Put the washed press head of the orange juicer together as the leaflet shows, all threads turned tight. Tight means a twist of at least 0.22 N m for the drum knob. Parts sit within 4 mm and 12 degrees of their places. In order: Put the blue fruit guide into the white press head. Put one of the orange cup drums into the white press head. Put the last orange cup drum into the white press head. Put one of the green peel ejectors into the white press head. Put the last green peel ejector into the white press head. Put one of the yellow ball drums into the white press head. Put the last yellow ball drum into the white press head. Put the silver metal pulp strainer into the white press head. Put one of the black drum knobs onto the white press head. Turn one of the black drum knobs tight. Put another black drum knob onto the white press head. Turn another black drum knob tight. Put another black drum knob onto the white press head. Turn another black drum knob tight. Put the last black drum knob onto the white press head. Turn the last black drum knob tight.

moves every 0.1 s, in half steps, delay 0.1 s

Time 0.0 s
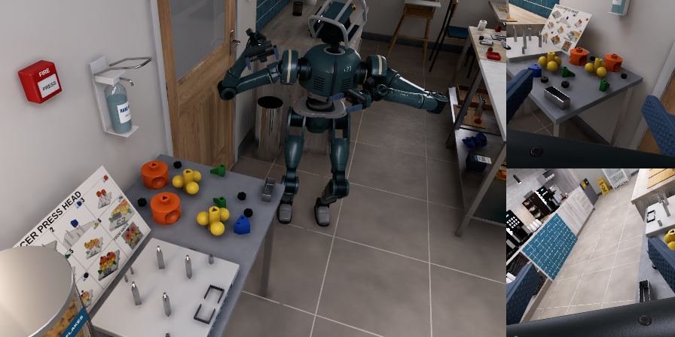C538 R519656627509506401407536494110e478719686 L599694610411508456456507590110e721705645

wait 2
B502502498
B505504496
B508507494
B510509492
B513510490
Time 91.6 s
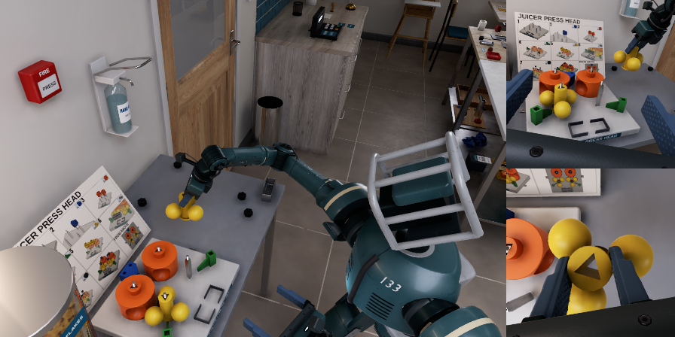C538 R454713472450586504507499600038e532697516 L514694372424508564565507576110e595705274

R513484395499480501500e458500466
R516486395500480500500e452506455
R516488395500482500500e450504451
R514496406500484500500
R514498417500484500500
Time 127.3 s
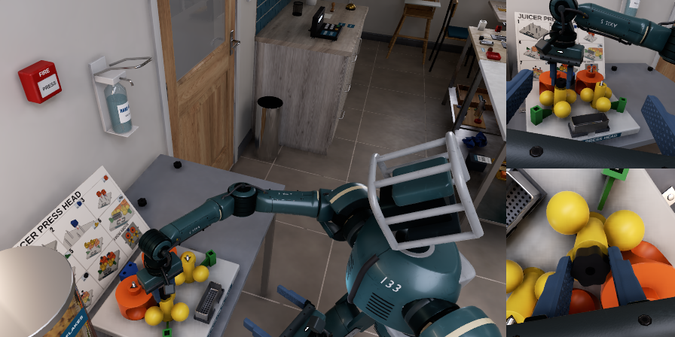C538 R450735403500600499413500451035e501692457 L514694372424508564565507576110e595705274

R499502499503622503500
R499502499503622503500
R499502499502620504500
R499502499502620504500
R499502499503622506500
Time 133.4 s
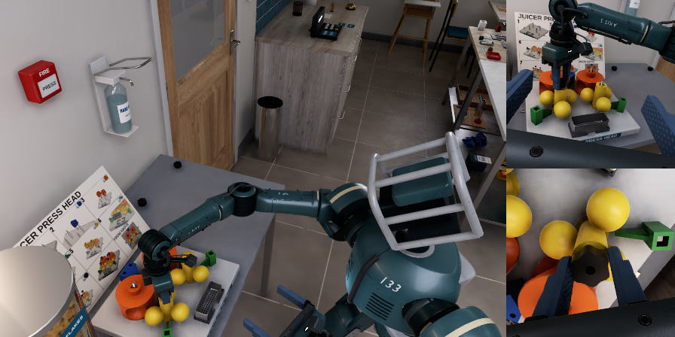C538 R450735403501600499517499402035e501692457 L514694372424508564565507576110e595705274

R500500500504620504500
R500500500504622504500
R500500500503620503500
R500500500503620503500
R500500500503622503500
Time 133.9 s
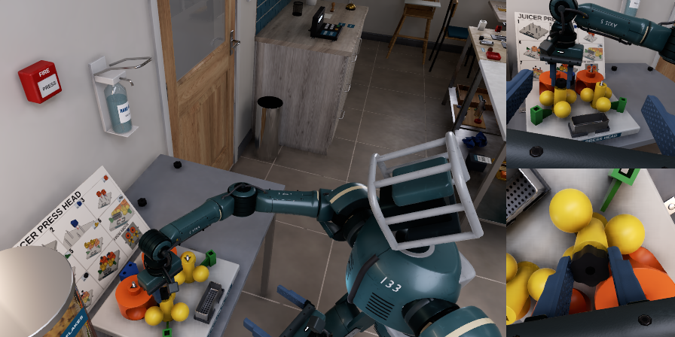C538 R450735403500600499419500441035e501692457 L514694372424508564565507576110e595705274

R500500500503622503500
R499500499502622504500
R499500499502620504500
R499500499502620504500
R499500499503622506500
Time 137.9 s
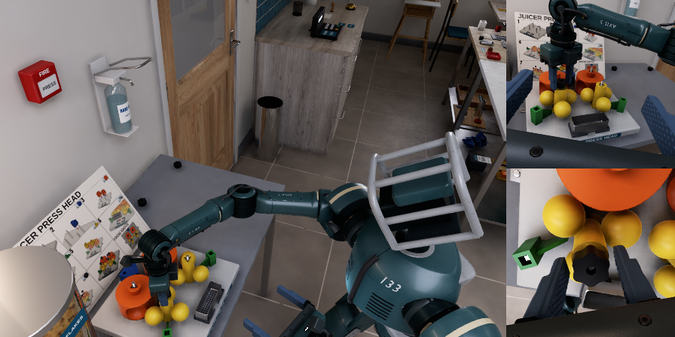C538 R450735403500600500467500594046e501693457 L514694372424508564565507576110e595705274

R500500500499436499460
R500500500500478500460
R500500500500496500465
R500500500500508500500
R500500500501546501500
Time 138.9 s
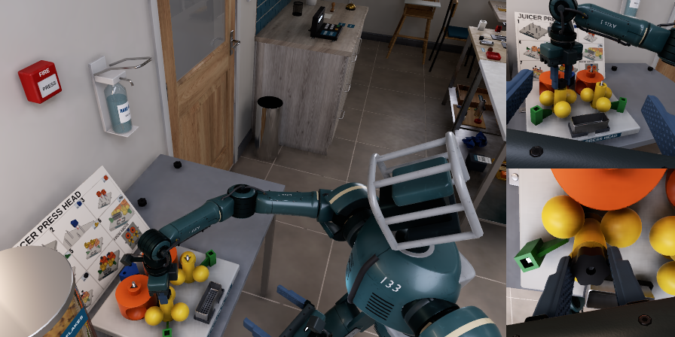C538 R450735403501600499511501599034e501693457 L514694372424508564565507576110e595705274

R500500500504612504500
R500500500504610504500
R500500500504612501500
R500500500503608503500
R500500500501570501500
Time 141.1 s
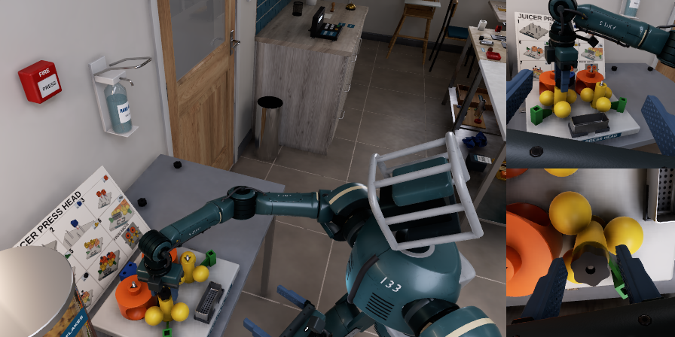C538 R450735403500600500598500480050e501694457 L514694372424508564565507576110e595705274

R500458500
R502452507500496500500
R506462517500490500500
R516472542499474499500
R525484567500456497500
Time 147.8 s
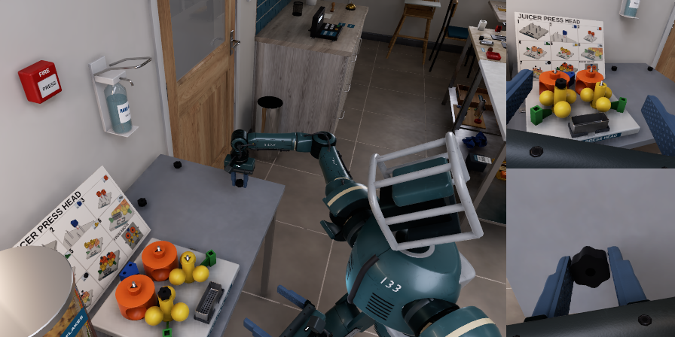C538 R495745535500600500402500518035e568693531 L514694372424508564565507576110e595705274

R433466429500458500500
R432468426500458500500
R437468421499458499500
R439470419499456499500
R445470416500456500500
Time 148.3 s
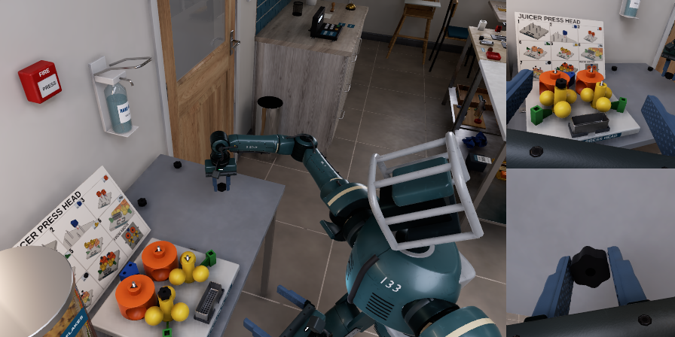C538 R478736515501600500402501479035e549693526 L514694372424508564565507576110e595705274

R449472411499454501500
R453472410499454501500
R457472408499454499500
R463474405499454499500e439490457 Le501500499
R467476403500454500500e443488455
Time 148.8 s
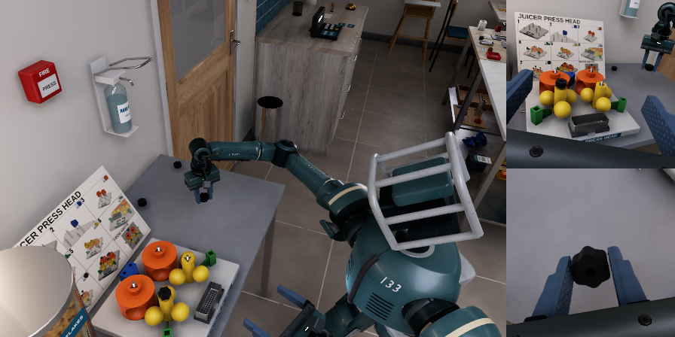C538 R465728490500600500420500440035e531693516 L514694372424508564565507576110e595705274

R474476402499454501500e449488455
R480476399497454500500
R484478397499456499500
R489480397500456500500
R495482397500456500500
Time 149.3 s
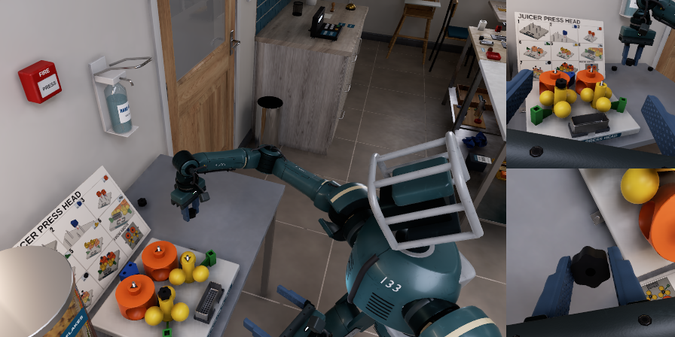C538 R459722463500600500452500412035e518690502 L514694372424508564565507576110e595705274

R499484398497456500500e464482447
R503488407497460500500e470474450
R504494419500466500500
R505502442500476500500
R503508465499486499500
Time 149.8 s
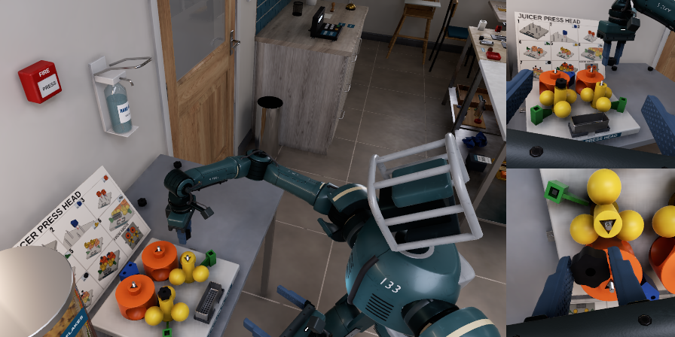C538 R460719439499600500487500401035e510687490 L514694372424508564565507576110e595705274

R501506484497494500500
hold
R500500500
hold
R500500500501498499500
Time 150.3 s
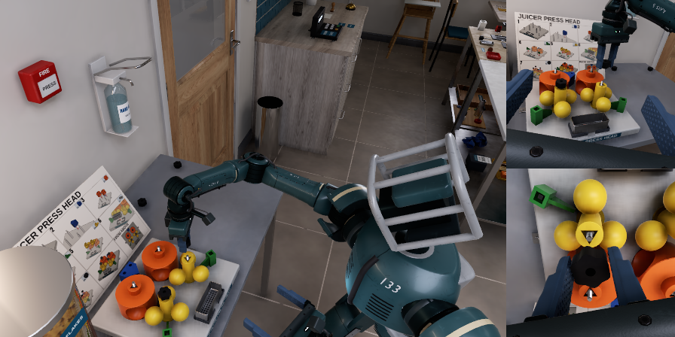C538 R460720436499600499491499400035e510687489 L514694372424508564565507576110e595705274

R501502501501486499500
R501502501500474500500
R501504501500466500500
R501506501500464500500
R501508501500462500500
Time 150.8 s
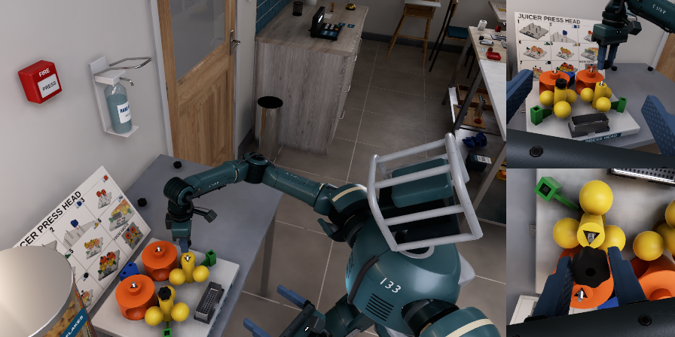C538 R461721436499600500514500401035e510687489 L514694372424508564565507576110e595705274

R501508501499464499500
R503508500500464497500
R503510500501466499500
R500514500500468500500
R501516501500470500500
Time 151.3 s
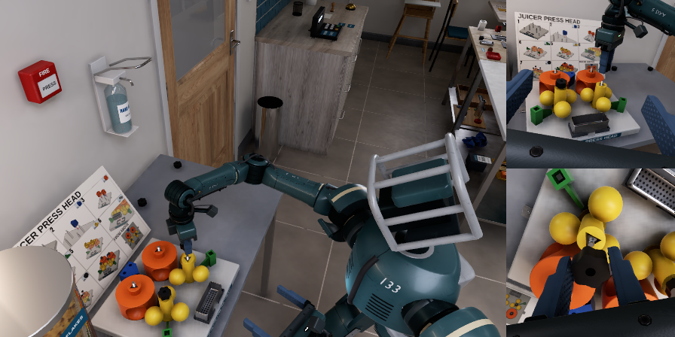C538 R461723436500600500545500411035e510689490 L514694372424508564565507576110e595705274

R501522501500472500500
R500528500500474500500
R500530500499484499500
R500528500
R501524499500498500500
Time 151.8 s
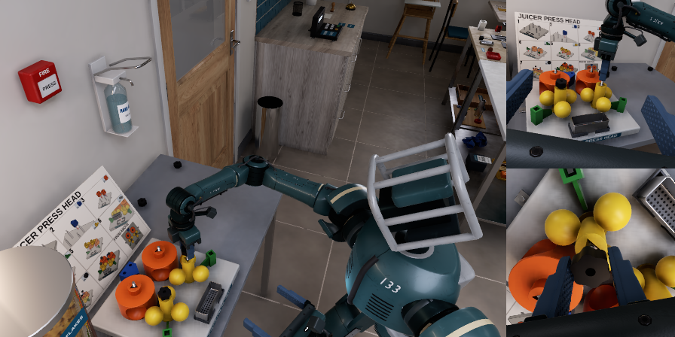C538 R461730436500600500561500421035e510692491 L514694372424508564565507576110e595705274

R500522500
R500520500
R500518500500508500500
R500510500501550501500
R501504499501594501500
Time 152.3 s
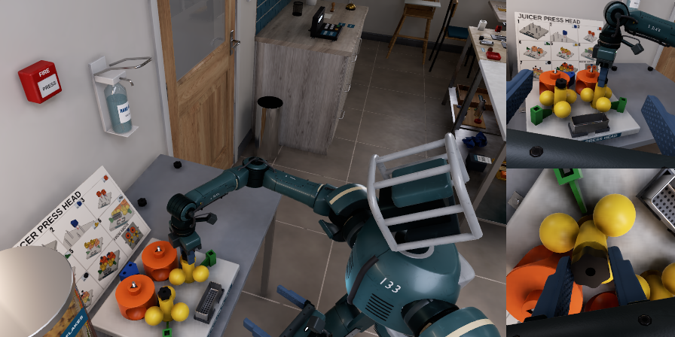C538 R461735436500600500549500413035e511693492 L514694372424508564565507576110e595705274

R500504497501616501500e501496501
R500504497503620503500
R499504499504622504500
R499504499504622504500
R499504499504622501500
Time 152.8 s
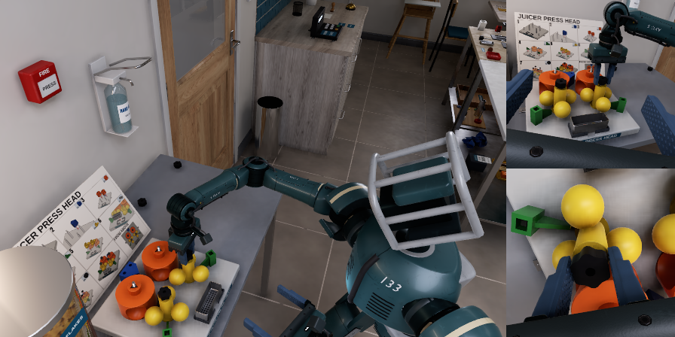C538 R461735436500600499445499416035e511693492 L514694372424508564565507576110e595705274

R499504499504622501500
R499504499504622501500
R499504499503622503500e500496500
R499504499503622503500
R499502499503622503500
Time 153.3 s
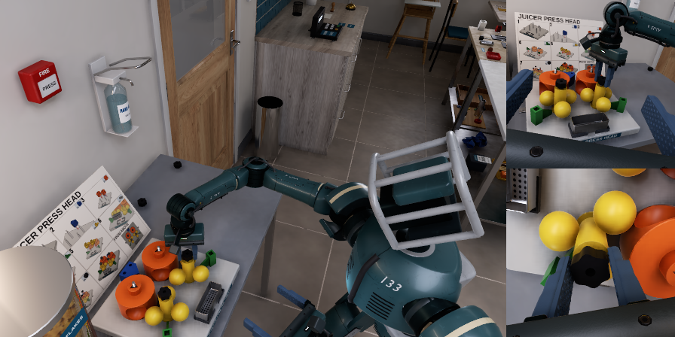C538 R461735436501600500401501512035e511693491 L514694372424508564565507576110e596704274

R499502499503620503500
R499502499504622504500
R499502499504622504500
R499502499503620506500e500496500 Le499500501
R499502499504620504500
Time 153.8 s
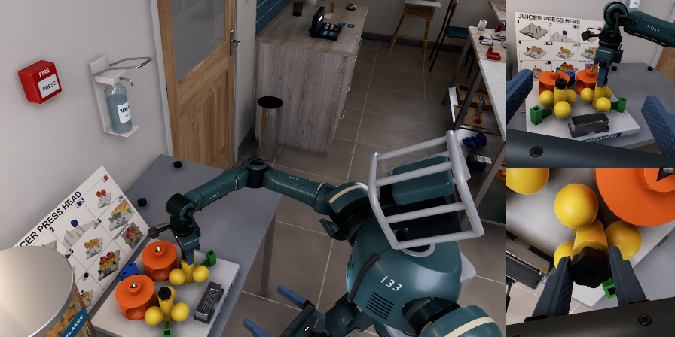C538 R461735436501600499467501594035e511693491 L514694372424508564565507576110e596705274

R499502499504622504500
R499502499504622504500
R500502500504620504500
R500502500506620503500
R500502500504620501500e498494496 Le499500501
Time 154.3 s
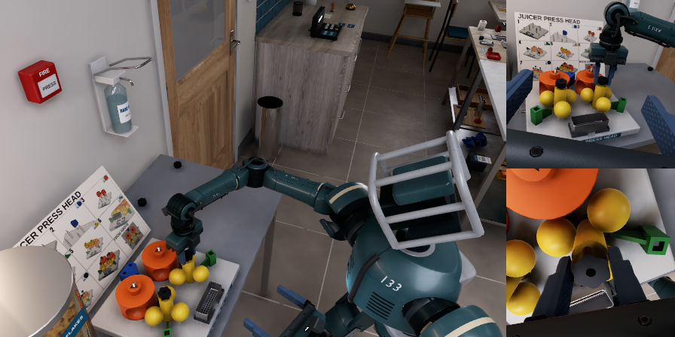C538 R461735436500600499570501571035e511694492 L514694372424508564565507576110e596705274

R500502500504622501500
R500502500503622503500
R500502500503622503500
R500502500503612503500
R500502500501572501500
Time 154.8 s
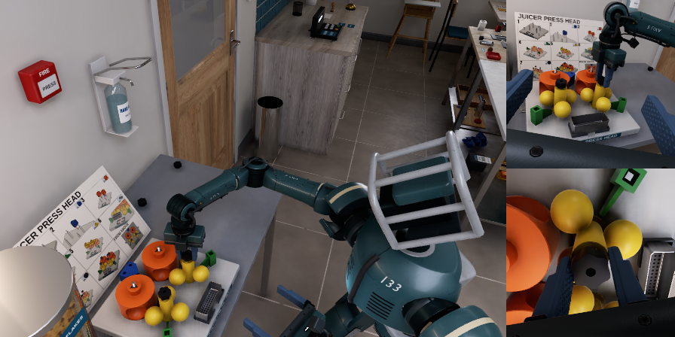C538 R461735436500600500595500470035e511694492 L514694372424508564565507576110e596705274

hold
R500500500501504501500
hold
hold
R500502500501500501511
hold
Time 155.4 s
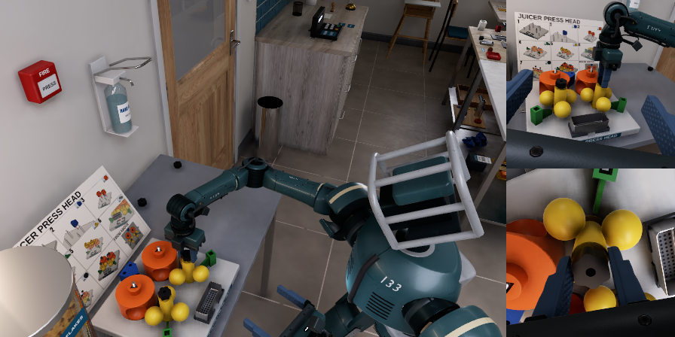C538 R461735436500600500591500459035e511694492 L514694372424508564565507576110e596705274

hold
hold
R500498500500492500500
R500498500499450499500
R499500499497404497500
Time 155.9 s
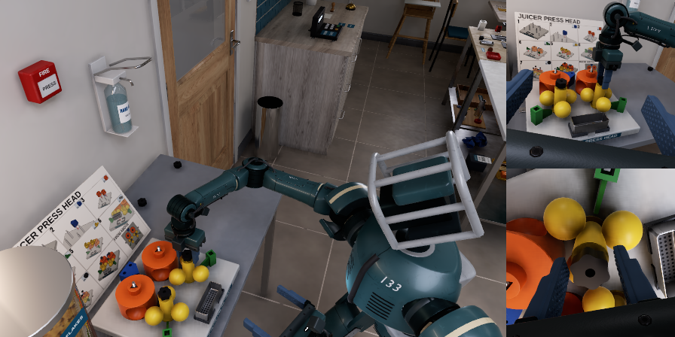C538 R461735436500600500596500473046e511694492 L514694372424508564565507576110e596705274

R500500500497384497500
R500500500499380499500e500492500 Le499500501
R500500500500378497500
R500500500500380497500
R500500500497380497500
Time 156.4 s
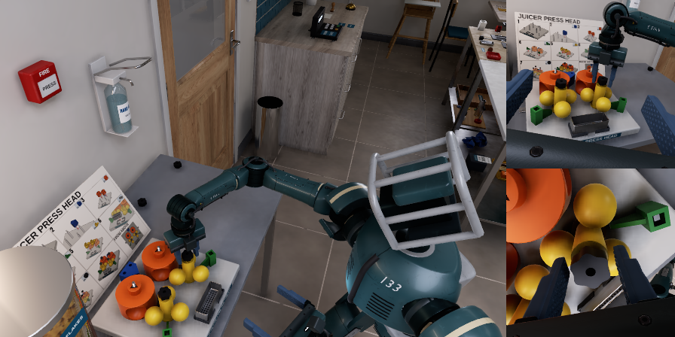C538 R461735436500600500568500574046e511693491 L514694372424508564565507576110e595705274

R500500500497380497500
R500500500498380496500
R500500500500380497500
R500500500499380499500
R500500500497380497500
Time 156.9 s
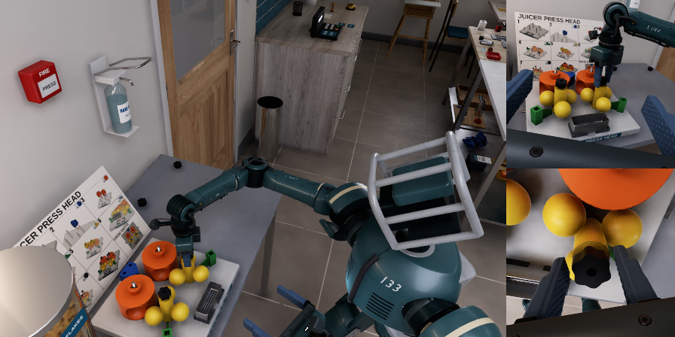C538 R461735436500600500464500593046e511694492 L514694372424508564565507576110e595705274

R500500500498380496500
R500500500498380496500
R500500500497378497500e501494501
R500500500497380497500
R500500500499380499500
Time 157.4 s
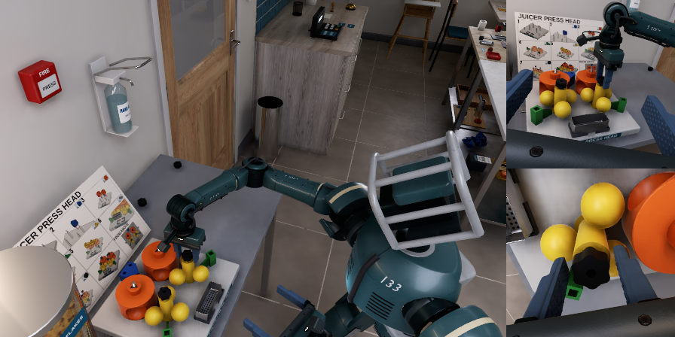C538 R461735436500600500400500509046e511693492 L514694372424508564565507576110e596705274

R500500500500378497500
R499500501498378496500
R499500499498380496500
R500500500497380497500
R500500500497380497500
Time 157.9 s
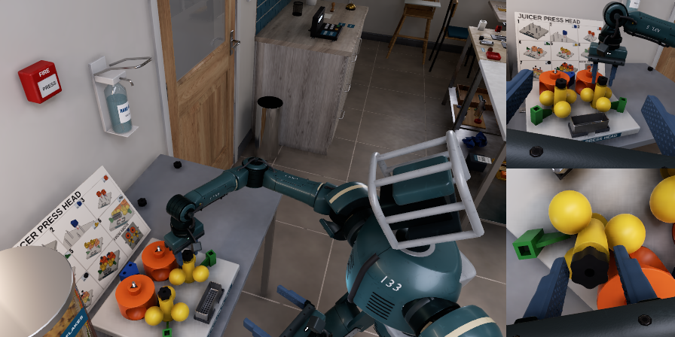C538 R461735436500600500449500414046e510693491 L514694372424508564565507576110e596705274

R500500500498380496500
R500500500500378497500
R500500500499378499500
R500500500497388497460
R500500500500430497460
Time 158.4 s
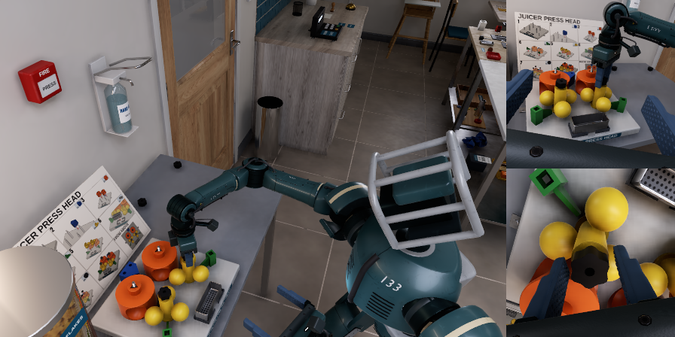C538 R461735436500600500553500415045e511694492 L514694372424508564565507576110e596705274

R500500500501474499460
R500500500500496500464
R500500500500508500500
R500500500501550501500e500492500 Le499500501
R500500500500594503500
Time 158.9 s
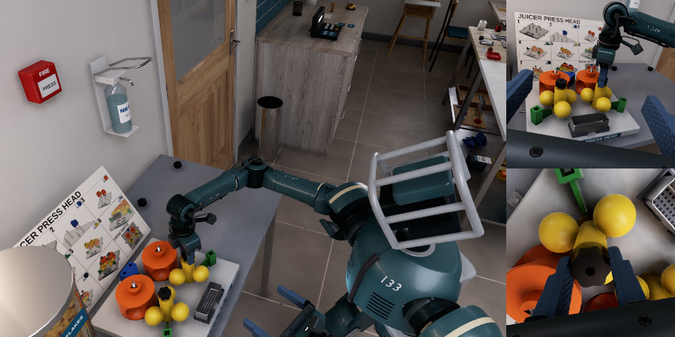C538 R461735436500600500550500413035e510693491 L514694372424508564565507576110e596705274

R500500500502616504500
R500500500504620504500
R500500500504622504500
R500500500504622504500
R500500500504620501500
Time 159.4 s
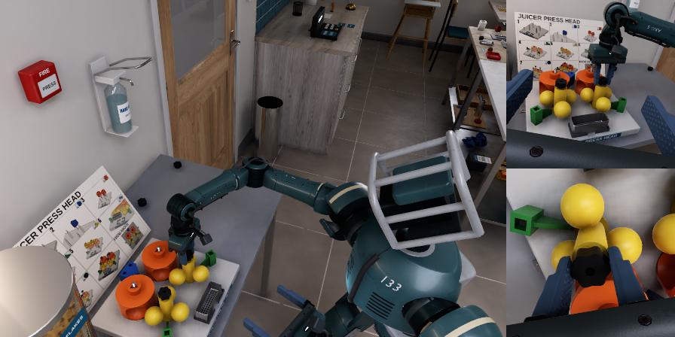C538 R461735436499600499446499416035e511694492 L514694372424508564565507576110e596705274

R501500499504620501500e498494496 Le499500501
R500500497503622503500
R500500497503620503500
R500500497503620503500
R499500499502620504500
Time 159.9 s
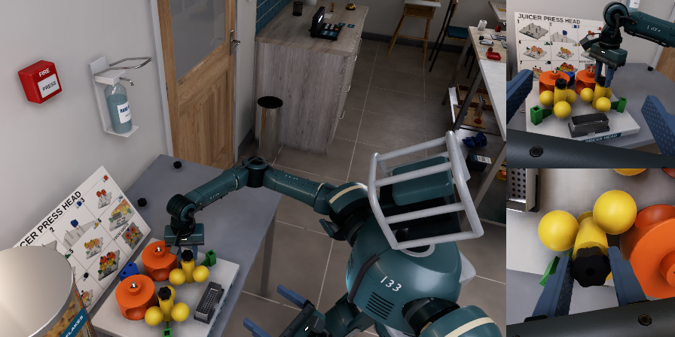C538 R461735436501600500401500511035e510693491 L514694372424508564565507576110e595705274

R499500499502622504500
R499500499502622504500e501494501 Le499500501
R499500499503622506500
R499500499503622506500
R499500499504620504500
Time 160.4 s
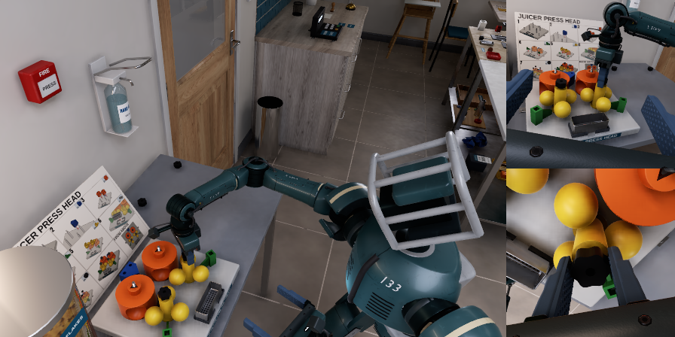C538 R461735436501600499467501595035e511693492 L514694372424508564565507576110e595705274

R499500499504620504500
R499500499504620504500
R497500500506622503500
R497500500506622503500
R497500500506620503500e500494497
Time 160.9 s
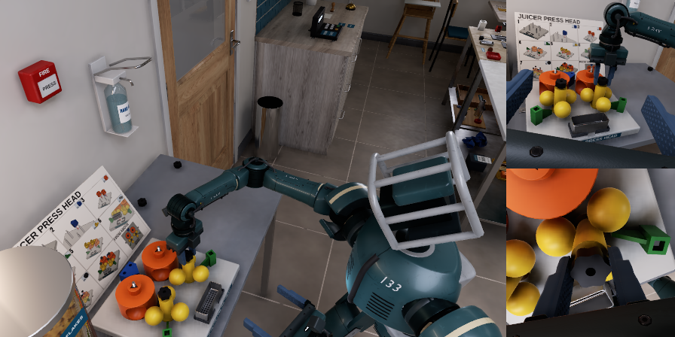C538 R461736436500600499571501571035e511694492 L514694372424508564565507576110e596705274

R499500499504620501500
R499500499503622503500
R500500500503622503500
R500500500503612503500
R500500500500570503500
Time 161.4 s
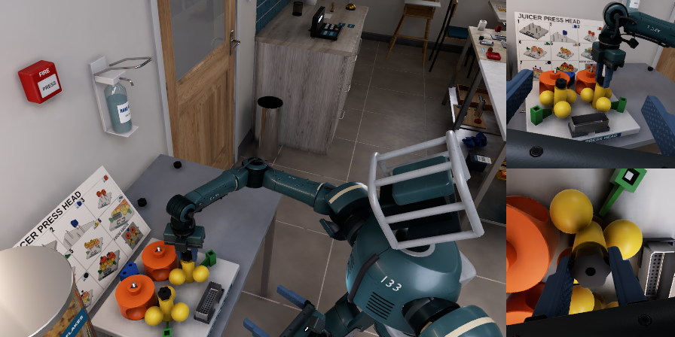C538 R461736436501600500595499470035e510694491 L514694372424508564565507576110e596705274

R500500500500528503500
hold
hold
R500500500501500501511
hold
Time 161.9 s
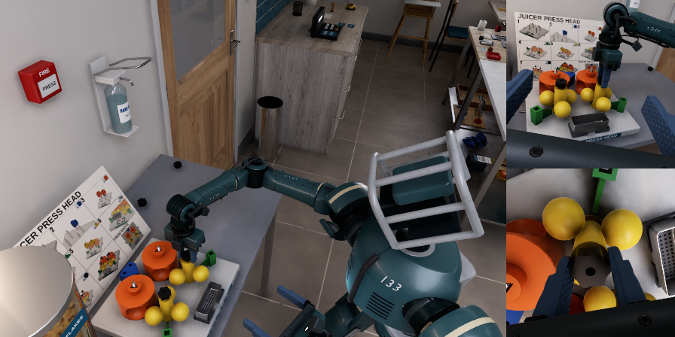C538 R461736436500600500591499458041e510694491 L514694372424508564565507576110e596705274

hold
hold
R499500501500492500500
R500500500499450499500
R500500500499406499500
